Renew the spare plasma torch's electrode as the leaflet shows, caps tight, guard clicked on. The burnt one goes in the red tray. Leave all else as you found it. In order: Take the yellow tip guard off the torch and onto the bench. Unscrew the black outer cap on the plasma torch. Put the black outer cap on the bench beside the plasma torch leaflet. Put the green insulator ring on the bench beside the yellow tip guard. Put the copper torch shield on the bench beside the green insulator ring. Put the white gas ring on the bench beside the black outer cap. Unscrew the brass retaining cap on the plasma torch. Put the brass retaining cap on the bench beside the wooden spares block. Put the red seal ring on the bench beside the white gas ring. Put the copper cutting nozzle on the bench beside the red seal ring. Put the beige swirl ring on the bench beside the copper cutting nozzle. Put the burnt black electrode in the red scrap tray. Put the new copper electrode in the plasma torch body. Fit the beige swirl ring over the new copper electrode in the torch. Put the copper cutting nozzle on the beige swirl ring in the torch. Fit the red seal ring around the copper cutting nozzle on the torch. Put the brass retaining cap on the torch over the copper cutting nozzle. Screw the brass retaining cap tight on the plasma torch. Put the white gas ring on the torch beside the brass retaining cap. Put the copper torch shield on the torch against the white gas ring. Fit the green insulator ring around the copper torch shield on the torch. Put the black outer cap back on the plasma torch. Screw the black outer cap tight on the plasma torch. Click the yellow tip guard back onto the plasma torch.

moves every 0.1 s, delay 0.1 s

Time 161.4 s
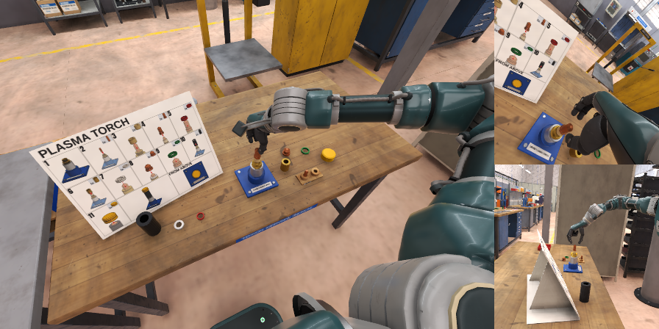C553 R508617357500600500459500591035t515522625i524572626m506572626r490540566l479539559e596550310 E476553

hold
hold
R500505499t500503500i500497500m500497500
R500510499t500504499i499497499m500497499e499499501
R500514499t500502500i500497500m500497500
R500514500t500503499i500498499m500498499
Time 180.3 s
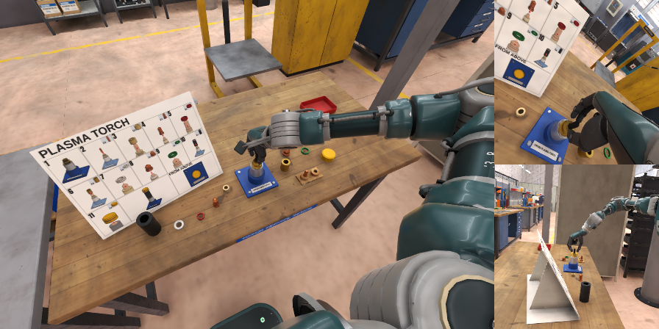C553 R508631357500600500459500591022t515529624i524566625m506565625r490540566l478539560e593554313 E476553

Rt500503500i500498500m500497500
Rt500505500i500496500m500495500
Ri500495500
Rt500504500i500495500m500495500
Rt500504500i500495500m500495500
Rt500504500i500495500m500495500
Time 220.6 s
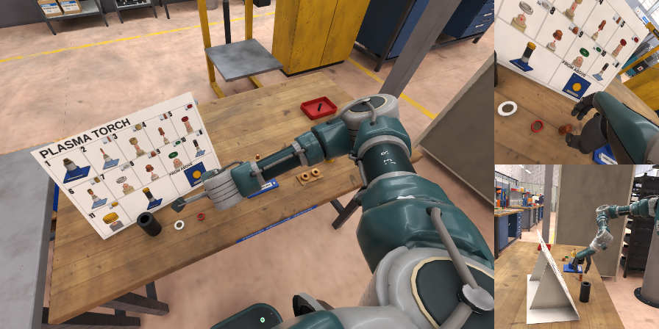C553 R475650332500600500459500591032t515524625i524570626m506570626r490540566l479539560e561574328 E476553

R500517499
R500513499
R500507499
hold
R499501498
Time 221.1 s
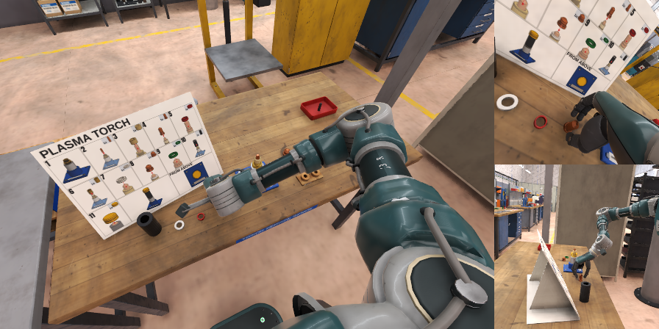C553 R475656332501600500459500591030t515525625i524569625m506569626r490540566l479539560e560577327 E476553

hold
hold
Rt500504500i500497500m500496500
R500499499t500506500i500495500m500494500
Rt500506500i500494500m500494500
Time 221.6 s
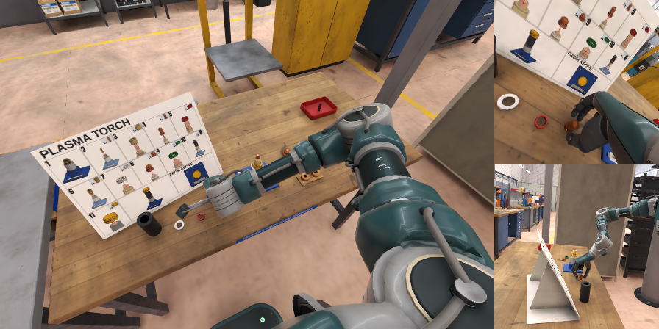C553 R475657331500600500459500591026t515526625i524568626m506567626r490540566l479539560e560577327 E476553

Rt500506500i500494500m500494500
Rt500506500i500494500m500494500
Rt500506500i500494500m500494500
Rt500506499i500494499m500494499
Rt500504498i499498499m500498498
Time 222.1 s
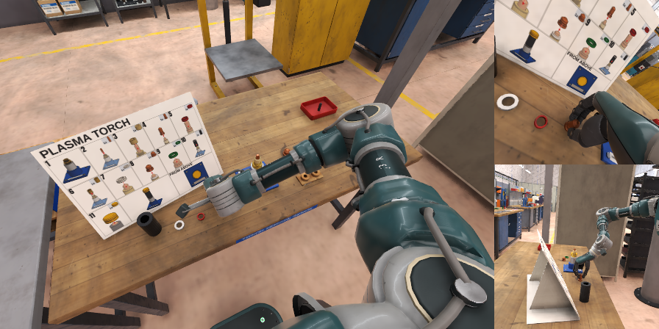C553 R475657332500600500459500591011t515533625i524560626m506559626r490540566l479539560e560577327 E476553

Rt500509497i499497499m500496498r500501498l500501498
Rt501512496i499497498r500500497l501500497
Rt501511497i499496499m500495498r500500497l501500497
Ri499495498r500500497l501500497
Rr500500497
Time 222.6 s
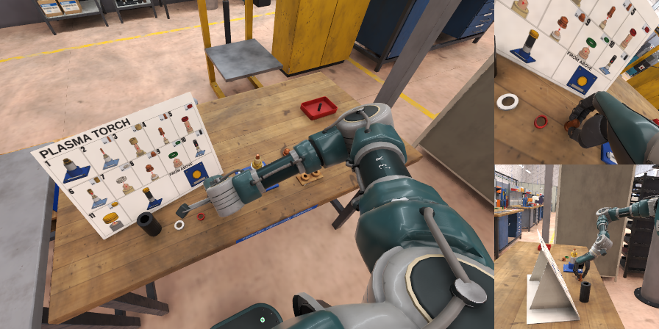C553 R475657332500600500459500591010t515535624i524560626m506559626r490540563l479539557e560577327 E476553

hold
Rr500500497l500500498
R500499499
R502494501
R505487503r500501498l500501498
R510478507e515483500
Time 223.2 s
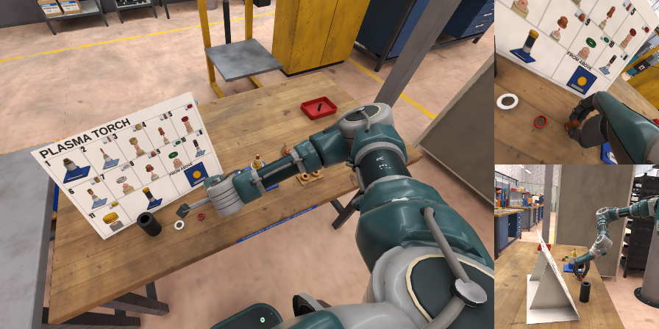C553 R476655332500600500459500591009t515535625i524559625m506559626r491540559l479539554e562576327 E476553

R514471510e521477499
R518464512r499501498l500501499e527473496
R521459514e531473492
R522455515500501500500e533470490
R522454515t501509497r500502499l500501499
